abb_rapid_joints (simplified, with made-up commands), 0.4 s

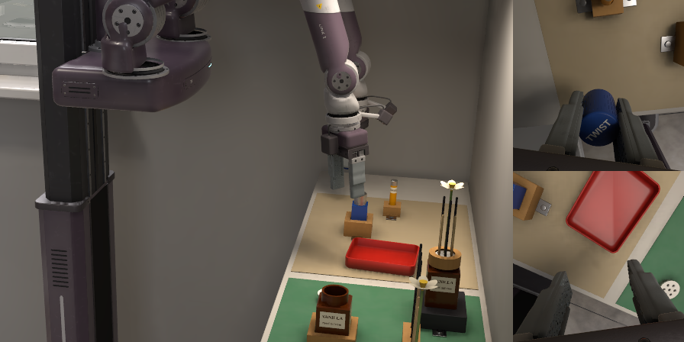R joints -4 51 11 99 -1 13 147, 487 -162 1013, 10 0 -99, 61 -79 6, 60. L joints -6 53 23 85 1 19 167, 474 148 969, 0 0 -100, -31 -95 0, 33. Torso joints 914. Base. Camera 571 -1777 1596, -15 93 -33, 99 17 2
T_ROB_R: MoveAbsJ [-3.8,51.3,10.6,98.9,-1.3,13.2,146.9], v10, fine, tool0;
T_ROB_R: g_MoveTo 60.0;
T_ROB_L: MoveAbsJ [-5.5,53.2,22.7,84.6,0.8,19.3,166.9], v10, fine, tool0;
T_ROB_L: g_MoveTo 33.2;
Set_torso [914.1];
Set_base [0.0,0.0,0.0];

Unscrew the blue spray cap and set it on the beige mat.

T_ROB_R: MoveAbsJ [-15.5,55.1,9.5,92.4,-0.4,15.0,163.3], v300, fine, tool0;
T_ROB_L: MoveAbsJ [-0.7,61.8,24.3,79.3,-1.2,14.9,168.9], v200, fine, tool0;
T_ROB_L: g_MoveTo 0.3;
Set_base [0.1,-0.2,0.0];
